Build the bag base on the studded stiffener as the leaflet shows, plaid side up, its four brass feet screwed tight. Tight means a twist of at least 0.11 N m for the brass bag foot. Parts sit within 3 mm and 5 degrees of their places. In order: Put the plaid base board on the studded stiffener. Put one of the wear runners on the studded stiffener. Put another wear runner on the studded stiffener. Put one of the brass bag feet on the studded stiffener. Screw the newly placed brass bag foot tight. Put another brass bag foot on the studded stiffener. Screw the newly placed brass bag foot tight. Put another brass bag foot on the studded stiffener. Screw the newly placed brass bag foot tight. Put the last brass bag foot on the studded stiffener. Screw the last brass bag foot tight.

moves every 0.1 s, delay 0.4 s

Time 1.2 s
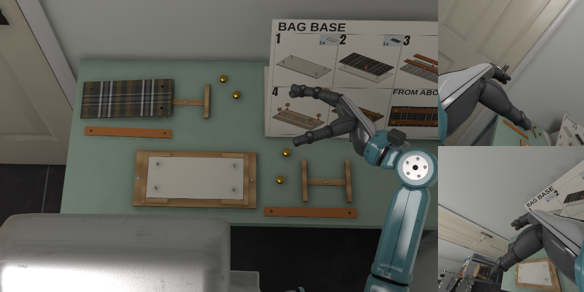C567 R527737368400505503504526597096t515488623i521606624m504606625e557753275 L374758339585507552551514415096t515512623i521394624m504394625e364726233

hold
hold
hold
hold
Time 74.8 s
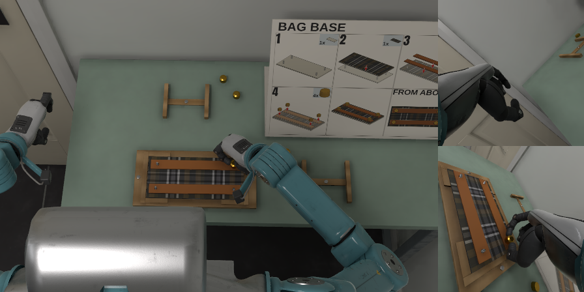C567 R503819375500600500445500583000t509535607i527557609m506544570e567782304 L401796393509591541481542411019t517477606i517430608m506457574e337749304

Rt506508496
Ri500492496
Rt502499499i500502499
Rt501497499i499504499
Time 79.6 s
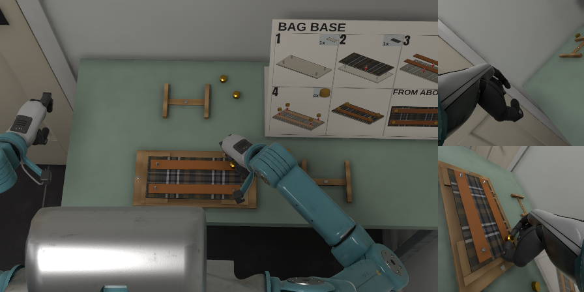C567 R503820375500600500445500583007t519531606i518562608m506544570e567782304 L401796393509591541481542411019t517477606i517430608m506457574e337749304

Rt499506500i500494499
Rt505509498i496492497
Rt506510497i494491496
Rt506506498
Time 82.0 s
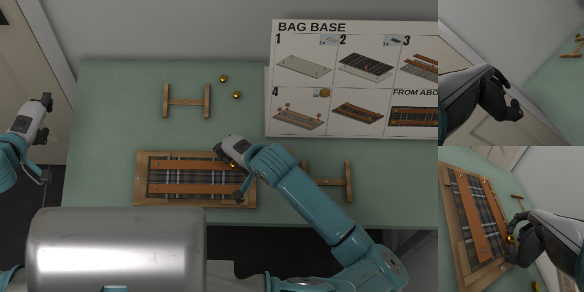C567 R503820375500600500445500583006t508531606i528561608m506544570e567782304 L401796393509591541481542411019t517477606i517430608m506457574e337749304

Rt507506497i495494496
Rt507506497i494494496
Rt508506497
Rt508507496i495493495
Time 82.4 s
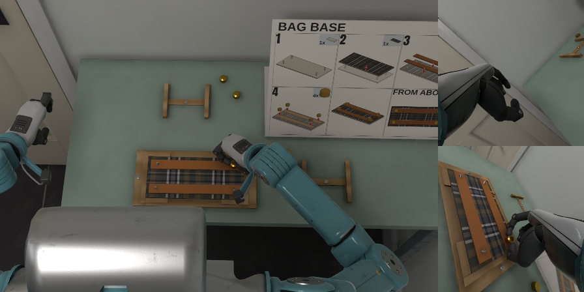C567 R503819375500600500445500583000t508535607i528557609m506544570e567782304 L401796393509591541481542411019t517477606i517430608m506457574e337749304

Rt508507496i496492496
hold
Rt505508496
Rt501499500i499500499
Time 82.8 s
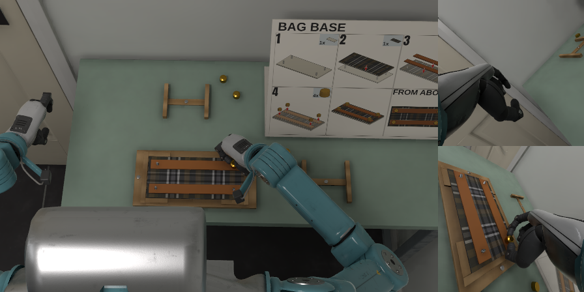C567 R503819375500600500445500583002t512534607i524559609m506544570e567782304 L401796393509591541481542411019t517477606i517430608m506457574e337749304

Rt501498499i499503499
Rt501497499i499504499
Rt499498500i502503500
Rt494499500i506501500
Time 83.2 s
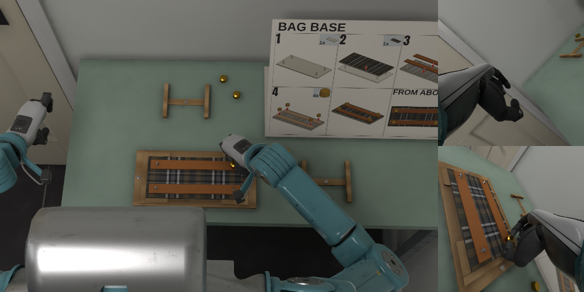C567 R504820375500600500445500583004t518533607i518560609m506544570e567782304 L401796393509591541481542411019t517477606i517430608m506457574e337749304

Rt489501500i509498500
Rt489502500i510496500
Rt493504500i505495499
Rt500506499i499493498
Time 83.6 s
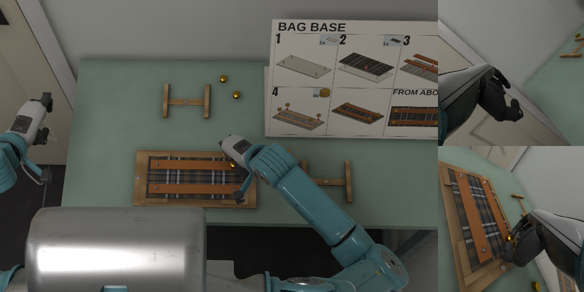C567 R503820375500600500444500583009t519530606i518564609m506544570e567782304 L401796393509591541481542411019t517477606i517430608m506457574e337749304

Rt505509498i495491497
Rt507509498i495491497
Rt506506499
R500501500t507505498i496493497
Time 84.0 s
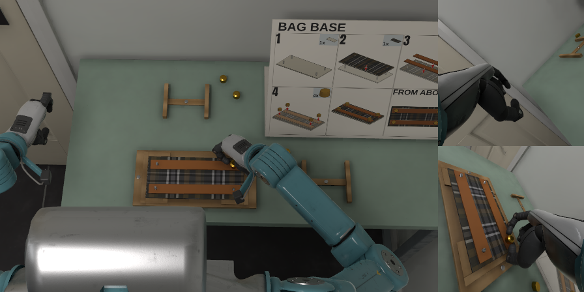C567 R503820375500600500445500583005t507532606i529560609m506544570e567782304 L401796393509591541481542411019t517477606i517430608m506457574e337749304

Rt507505497i495494496
Rt508506497
Rt508506497i495494496
Rt508507496
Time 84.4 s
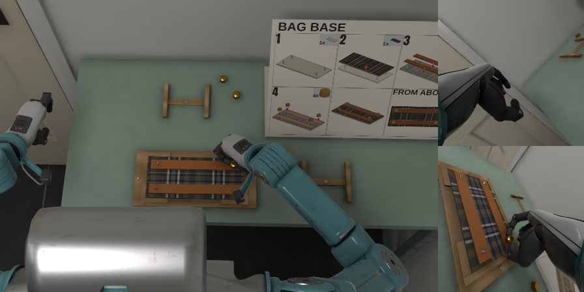C567 R503819375500600500445500583000t508536607i527557609m506544570e567782304 L401796393509591541481542411019t517477606i517430608m506457574e337749304

Rt507507496i497492496
Rt506507496
hold
Rt502499499i499502499
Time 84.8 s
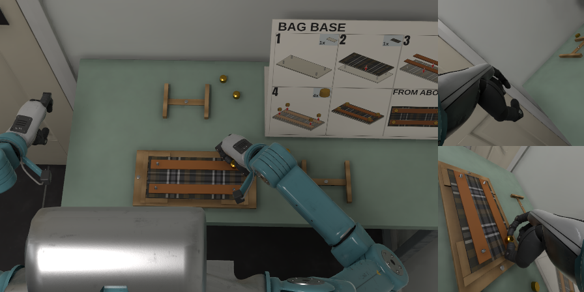C567 R503819375500600500445500583002t513534607i523559609m506544570e567782304 L401796393509591541481542411019t517477606i517430608m506457574e337749304

Rt502497499i499504499
Rt500497500i499504499
Rt496498500i504502500
Rt490501500i508499500
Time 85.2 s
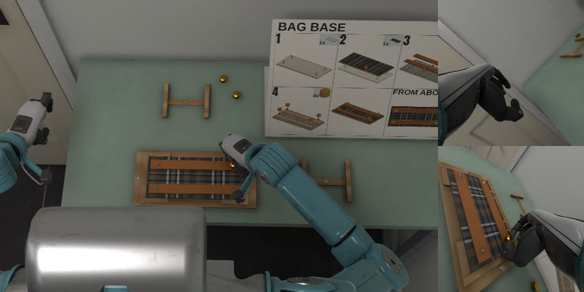C567 R504819375500600500445500583004t518533607i519560609m506544570e567782304 L401796393509591541481542411019t517477606i517430608m506457574e337749304

Rt488502500i510496500
Rt491503500i507495500
Rt498505500i502494499
Rt504508499i497492498
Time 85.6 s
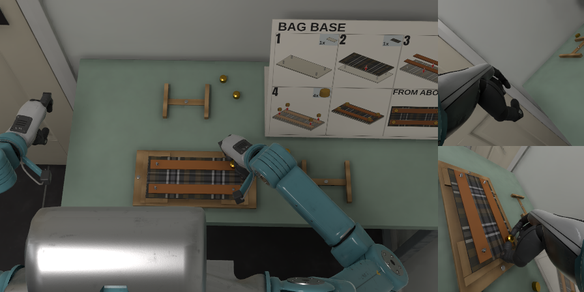C567 R503820375500600500445500583009t518530606i519564608m506544570e567782304 L401796393509591541481542411019t517477606i517430608m506457574e337749304

Rt506510498i494491497
Rt506506498i495493497
Rt507506497
Ri496493496
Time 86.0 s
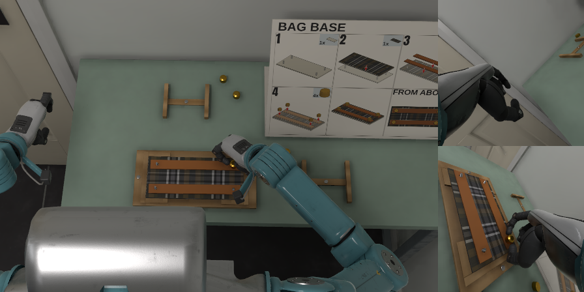C567 R503820375500600500445500583003t506533606i529559609m506544570e567782304 L401796393509591541481542411019t517477606i517430608m506457574e337749304

Rt507506497
Rt508506496i495493495
Rt508507496i495493495
Rt508507496
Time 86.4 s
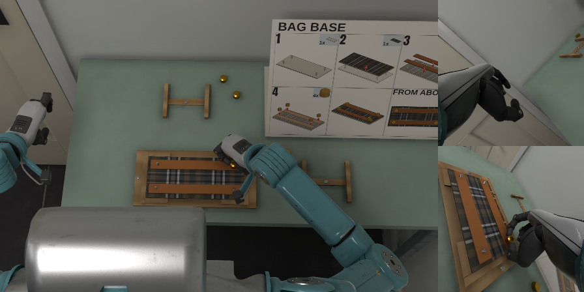C567 R503820375500600500445500583000t509535607i526558609m506544570e567782304 L401796393509591541481542411019t517477606i517430608m506457574e337749304

Ri498492496
Rt505508496
Rt502499499i499500499
Rt502498499i499503499
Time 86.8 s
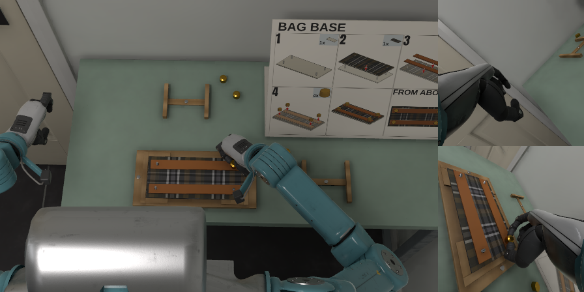C567 R503820375500600500445500583003t514533607i522560610m506544570e567782304 L401796393509591541481542411019t517477606i517430608m506457574e337749304

Rt501497499i499504499
Rt497498500i502503500
Rt492500500i507500500
Rt488502501i510497500
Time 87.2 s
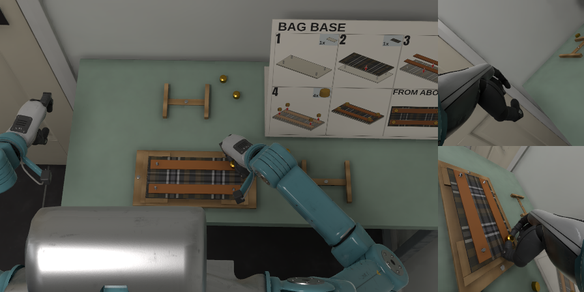C567 R504820375500600500445500583004t519532607i518560609m506544570e567782304 L401796393509591541481542411019t517477606i517430608m506457574e337749304

Rt489502501i509496500
Rt495504500i504495499
Rt502507499i498493498
Rt506510498i495490497
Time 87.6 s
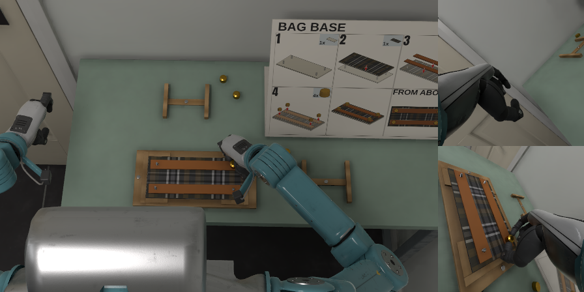C567 R503820375500600500445500583009t516530606i521564609m506544570e567782304 L401796393509591541481542411019t517477606i517430608m506457574e337749304

Rt507507498i495492497
hold
Rt507505497
Rt507506497i495493496
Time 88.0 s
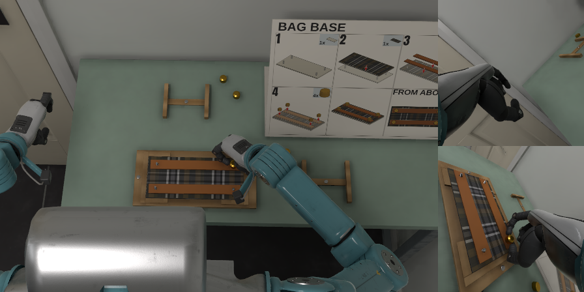C567 R503820375500600500445500583001t507534607i528558608m506544570e567782304 L401796393509591541481542411019t517477606i517430608m506457574e337749304

Rt508506497i495494496
Rt508506496i495493496
Rt507507496i496493496
Rt506508496
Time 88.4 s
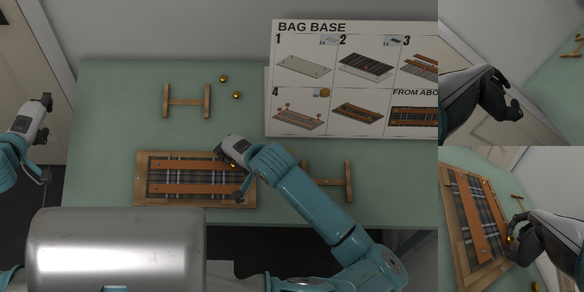C567 R503820375500600500445500583001t510535607i526557609m506544570e567782304 L401796393509591541481542411019t517477606i517430608m506457574e337749304

Rt505508496
Rt503499499i499500499
Rt502498499i499502499
Rt502497499i499504499
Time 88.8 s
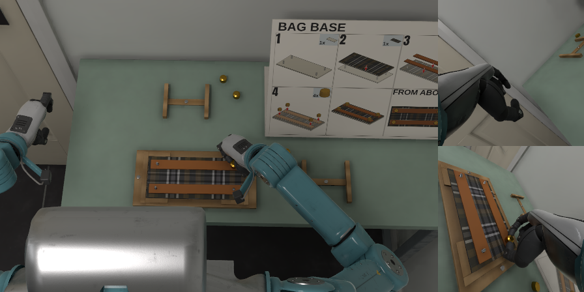C567 R503820375500600500445500583003t515533607i520560609m506544570e567782304 L401796393509591541481542411019t517477606i517430608m506457574e337749304

Rt500498500i501503500
Rt495499500i505501500
Rt490501500i509498500
Rt488503500i510496500
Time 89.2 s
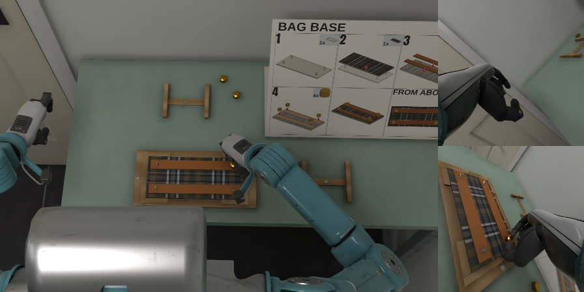C567 R504820375500600500445500583006t518531607i518561609m506544570e567782304 L401796393509591541481542411019t517477606i517430608m506457574e337749304

Rt492503500i506495500
Rt499506500i501494499
Rt505508498i496492497
Rt506510497i494491496
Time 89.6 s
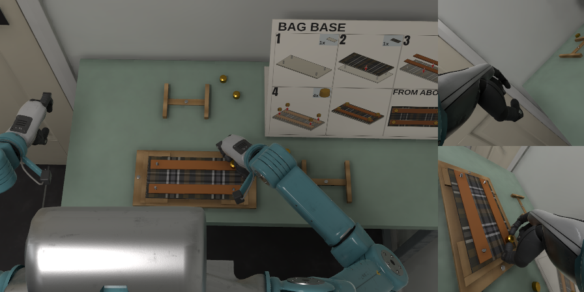C567 R503820375500600500445500583008t514530606i523563609m506544570e567782304 L401796393509591541481542411019t517477606i517430608m506457574e337749304

Rt506506498i495493497
hold
Rt507505497i496493496
Rt507506497i495493496
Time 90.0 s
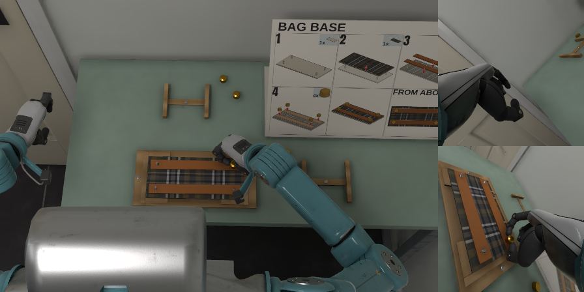C567 R503820375500600500445500583000t508535606i528557608m506544570e567782304 L401796393509591541481542411019t517477606i517430608m506457574e337749304

Rt508506496
Rt508507496i496493495
Ri497492495
Rt506508496
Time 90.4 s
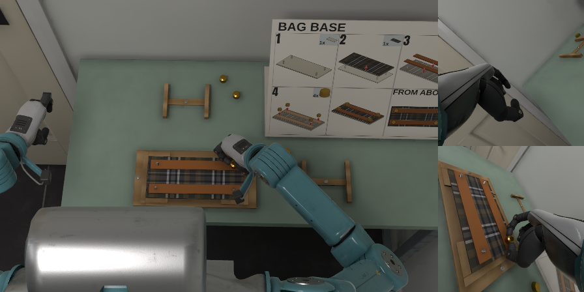C567 R503820375500600500444500583001t510534607i526558609m506544570e567782304 L401796393509591541481542411019t517477606i517430608m506457574e337749304

hold
Rt502499499i499501499
Rt501497499i499504499
Rt500497500
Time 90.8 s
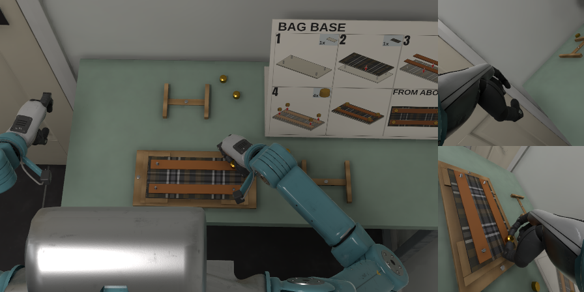C567 R503820375500600500445500583004t516533607i520560610m506544570e567782304 L401796393509591541481542411019t517477606i517430608m506457574e337749304

Rt496498500i503502500
Rt491500500i508499500
Rt488502500i510497500
Rt490503500i508496500
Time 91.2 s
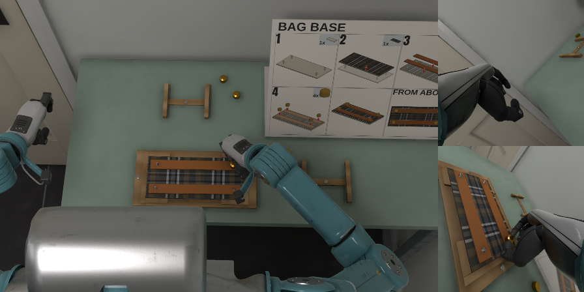C567 R503820375500600500445500583006t519531606i518562609m506544570e567782304 L401796393509591541481542411019t517477606i517430608m506457574e337749304

Rt497505500i503495499
Rt503508499i498492498
Rt506510498i495490497
Rt506506498i495492497
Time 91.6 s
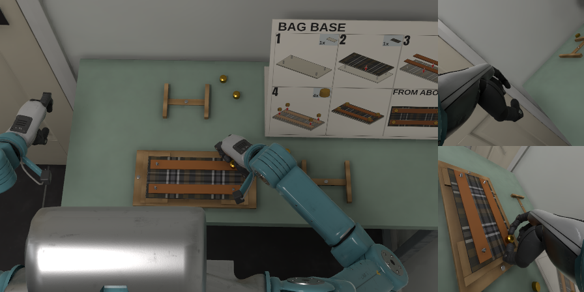C567 R503820375500600500445500583008t511530606i525563609m506544570e567782304 L401796393509591541481542411019t517477606i517430608m506457574e337749304

Rt506505498
Rt507505497i495494496
Ri495494496
Rt507506497i494494496
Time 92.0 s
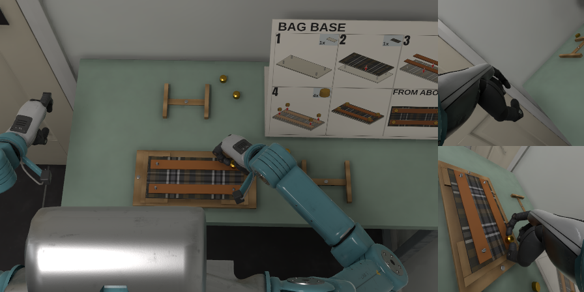C567 R503820375500600500445500583000t508536607i528557608m506544570e567782304 L401796393509591541481542411019t517477606i517430608m506457574e337749304

Rt507506497
Rt507507496i496493495
R500501500t507507496i498492496
hold
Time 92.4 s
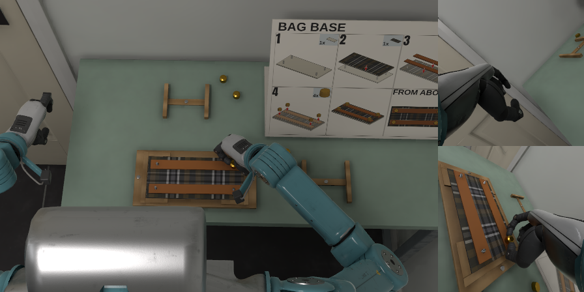C567 R503820375500600500445500583001t511534607i525558609m506544570e567782304 L401796393509591541481542411019t517477606i517430608m506457574e337749304

Rt503499500i500500499
Rt502498500i500503500
Rt501497499i499504499
Rt498498499i501503499
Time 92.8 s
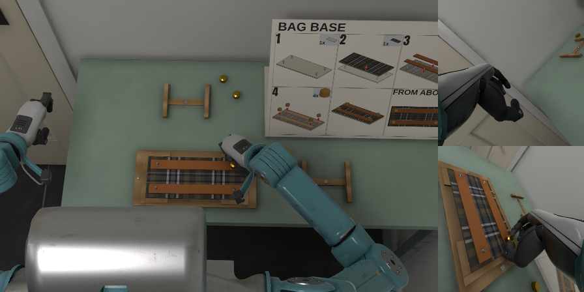C567 R503820375500600500445500583004t516533607i518560609m506544570e567782304 L401796393509591541481542411019t517477606i517430608m506457574e337749304

Rt493499500i506501500
Rt489501500i510498500
Rt489502500i510496500
Rt494504500i505495500
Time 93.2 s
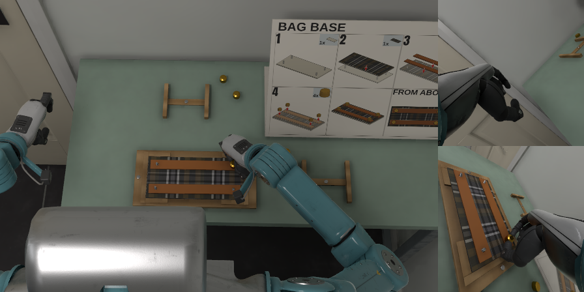C567 R503820375500600500445500583007t519531607i518563609m506544570e567782304 L401796393509591541481542411019t517477606i517430608m506457574e337749304

Rt500506500i499493499
Rt505509498i495491497
Rt506509498i494491497
Rt507506498i496493497
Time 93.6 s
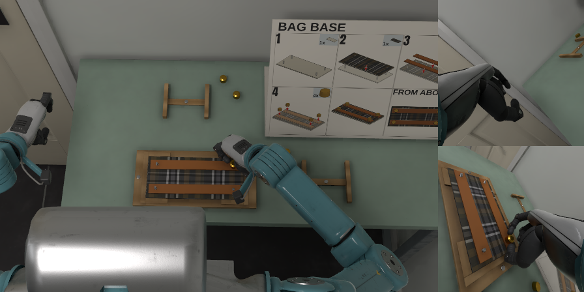C567 R503820375500600500445500583007t509531606i527562608m506544570e567782304 L401796393509591541481542411019t517477606i517430608m506457574e337749304

hold
Rt507505497i496493496
Rt508506497
Rt508506496i495493495
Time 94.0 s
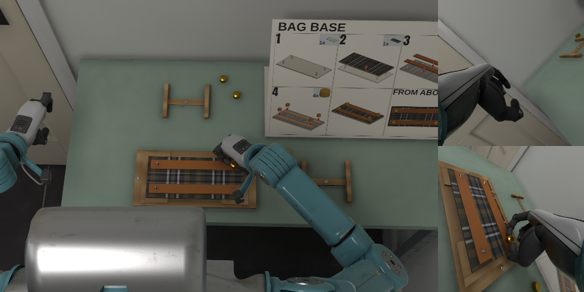C567 R503820375500600500445500583000t508536607i526557609m506544570e567782304 L401796393509591541481542411019t517477606i517430608m506457574e337749304

Rt508507496i496493495
Rt508507496
hold
Ri500492496
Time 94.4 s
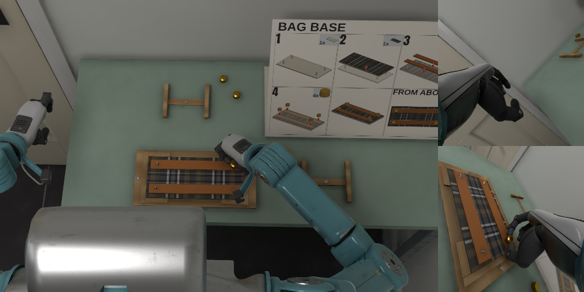C567 R503820375500600500445500583002t511534607i524558610m506544570e567782304 L401796393509591541481542411019t517477606i517430608m506457574e337749304

Rt501499499i498501499
Rt501497500i498504500
Rt500497500i500504500
Rt496498500i504502500
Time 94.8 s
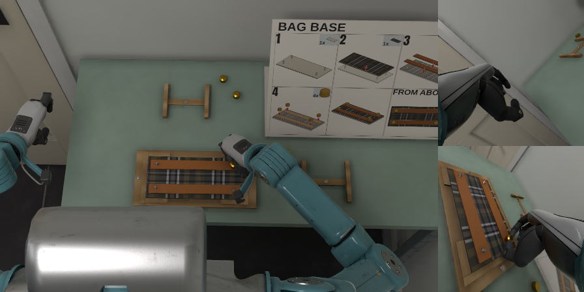C567 R504820375500600500445500583004t518533607i519560609m506544570e567782304 L401796393509591541481542411019t517477606i517430608m506457574e337749304

Rt491500500i509499500
Rt488502500i510496499
Rt491503500i507495499
Rt497505500i501494499
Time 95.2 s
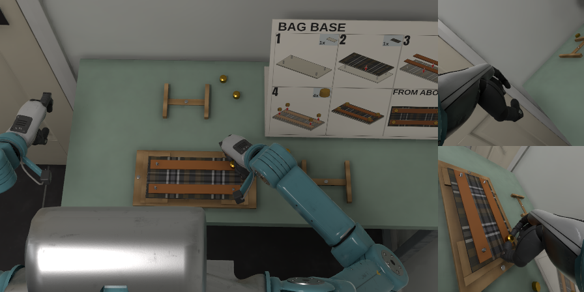C567 R503820375500600500444500583008t519530607i518563609m506544570e567782304 L401796393509591541481542411019t517477606i517430608m506457574e337749304

Rt504508499i497492498
Rt507510498i495491497
Rt507506498
Ri495494497
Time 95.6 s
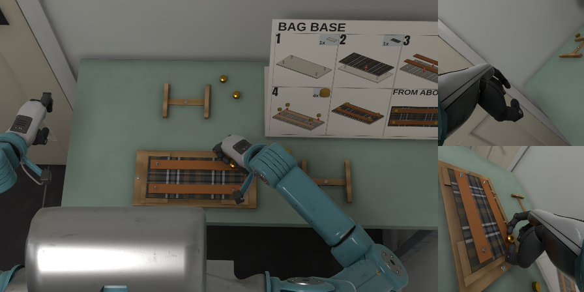C567 R503820375500600500445500583006t507531607i528560608m506544570e567782304 L401796393509591541481542411019t517477606i517430608m506457574e337749304

R500501500t507505497i495494496
Rt507506497i495494496
Rt507506496
Rt507507496i496493496
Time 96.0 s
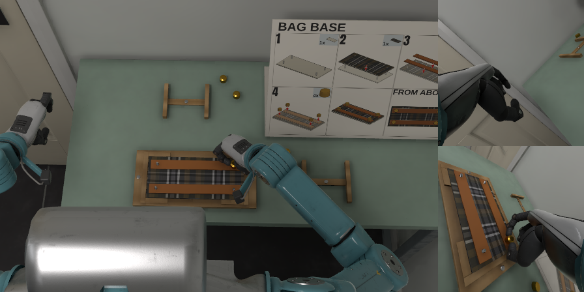C567 R503820375500600500445500583000t509536607i527557609m506544570e567782304 L401796393509591541481542411019t517477606i517430608m506457574e337749304

Rt507507496i496493496
Rt506507496
Rt505508496
Rt502499499i499500499
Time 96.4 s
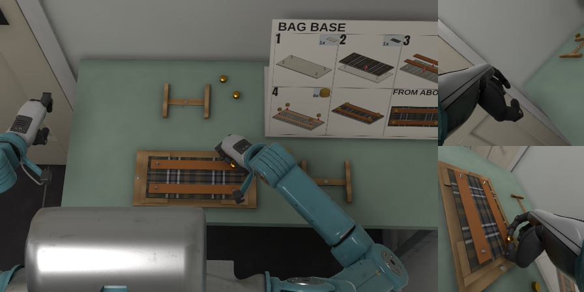C567 R503820375500600500444500583002t513534607i523559609m506544570e567782304 L401796393509591541481542411019t517477606i517430608m506457574e337749304

Rt502498499i499503499
Rt501497499i499504499
Rt498498500i502503500
Rt493500500i507500500
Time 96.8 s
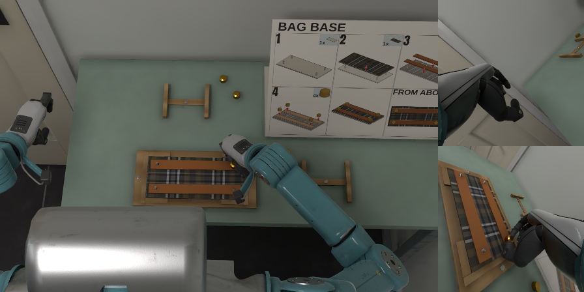C567 R504820375500600500445500583004t518533607i518560609m506544570e567782304 L401796393509591541481542411019t517477606i517430608m506457574e337749304

Rt489502501i511497500
Rt489502501i509496500
Rt495504500i504495499
Rt501507498i498493498
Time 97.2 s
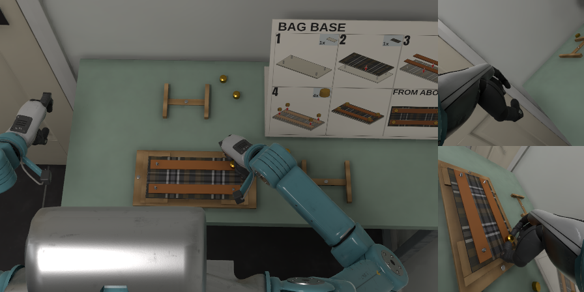C567 R503820375500600500445500583009t518530606i518564608m506544570e567782304 L401796393509591541481542411019t517477606i517430608m506457574e337749304

Rt506510497i495490497
Rt507507498i495492497
Ri495493497
Rt507505497
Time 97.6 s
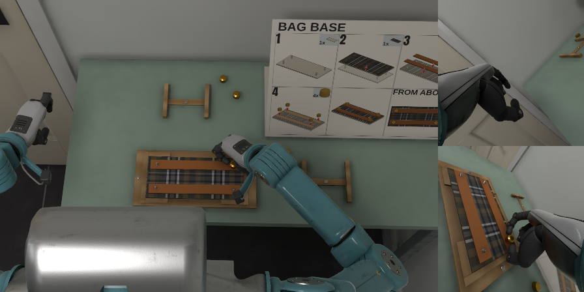C567 R503820375500600500445500583004t506532607i529560608m506544570e567782304 L401796393509591541481542411019t517477606i517430608m506457574e337749304

Rt507506497i495493496
Rt507506497
Rt508507496i496493495
Rt508507496i496493495
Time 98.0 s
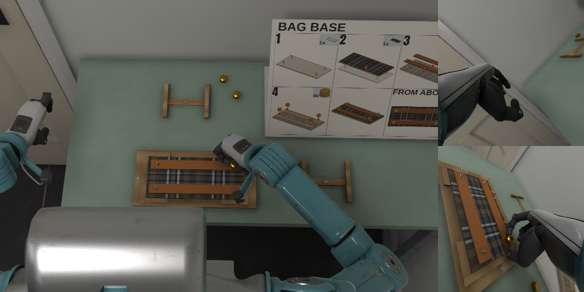C567 R503820375500600500445500583000t509535607i527557609m506544570e567782304 L401796393509591541481542411019t517477606i517430608m506457574e337749304

Rt507507496
Rt506508496i498492496
Rt502499500i498499500
Rt502498500i499502500
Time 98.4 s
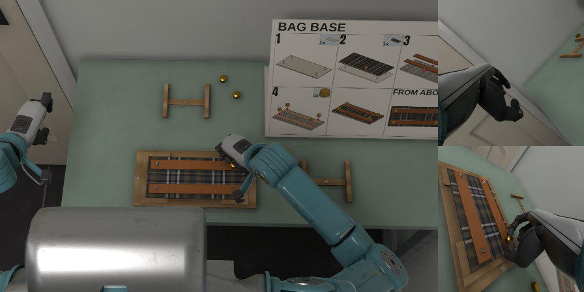C567 R503820375500600500445500583003t513533607i523559610m506544570e567782304 L401796393509591541481542411019t517477606i517430608m506457574e337749304

Rt501497499i499504499
Rt499498499i500503499
Rt494499500i505501500
Rt490501500i509498500
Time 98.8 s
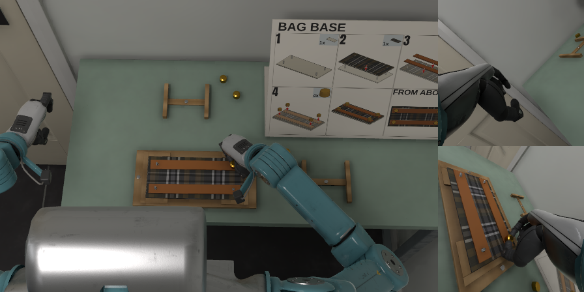C567 R504820375500600500445500583004t518533607i518560609m506544570e567782304 L401796393509591541481542411019t517477606i517430608m506457574e337749304

Rt489502501i511496500
Rt492503500i506495499
Rt499506500i500494499
Rt504509498i495491497
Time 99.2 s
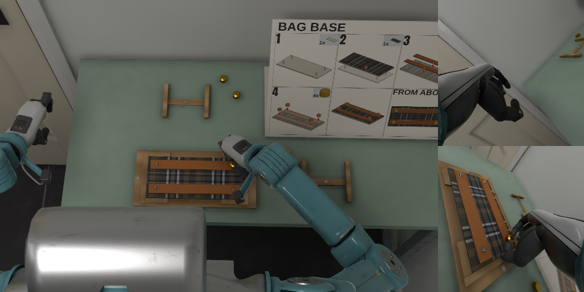C567 R503820375500600500444500583009t517530606i519564609m506544570e567782304 L401796393509591541481542411019t517477606i517430608m506457574e337749304

Rt506509498i494491497
Rt507506498i496493497
hold
Rt507505497i496493496
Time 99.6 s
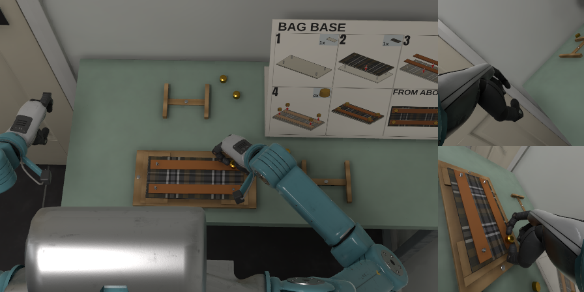C567 R503820375500600500445500583003t507533607i529559608m506544570e567782304 L401796393509591541481542411019t517477606i517430608m506457574e337749304

Rt507506497
Rt508506496i495494495
Rt508507496i496493496
Rt507507496i496493496
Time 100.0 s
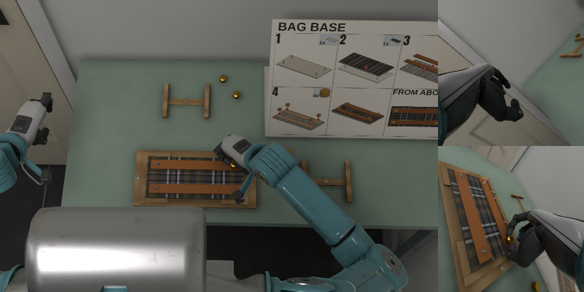C567 R503820375500600500445500583000t509535607i526557609m506544570e567782304 L401796393509591541481542411019t517477606i517430608m506457574e337749304

Rt506508496
hold
Rt503499499i499501499
Rt502497499i499504499
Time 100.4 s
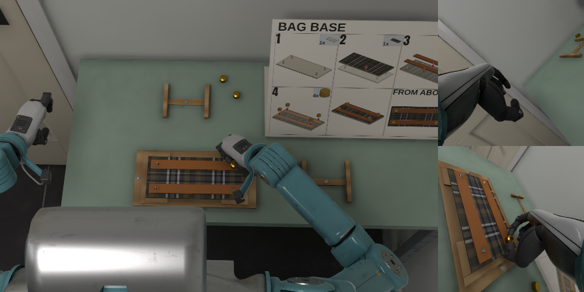C567 R503820375500600500445500583003t514533607i522559609m506544570e567782304 L401796393509591541481542411019t517477606i517430608m506457574e337749304

Rt501497499i499504499
Rt497498500i503502500
R500500500t491500500i507500500
Rt488502500i510497500
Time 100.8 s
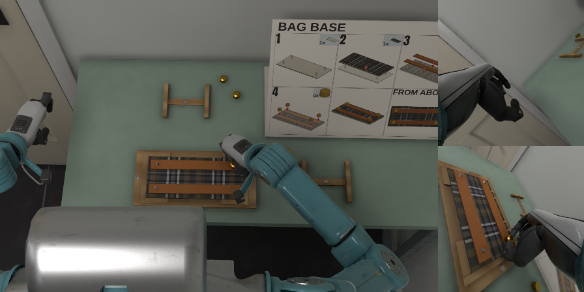C567 R504820375500600500445500583004t518532607i518560609m506544570e567782304 L401796393509591541481542411019t517477606i517430608m506457574e337749304

Rt490503500i508495500
Rt496505500i503494499
Rt503508499i498492498
Rt506510498i495491497
